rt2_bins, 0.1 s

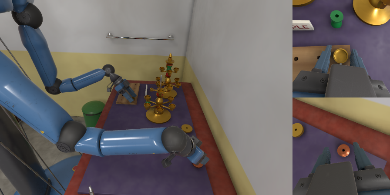R 724 -341 84, 63 24 -74, 35 -93 0, 58. L 541 168 46, 59 -31 -75, -46 -89 0, 48. Base. Camera 430 -691 596, 19 82 -54, 98 -21 2

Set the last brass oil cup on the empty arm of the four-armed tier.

0 128 128 128 128 128 128 97 128 128 128 128 128 128 227 128 128 128
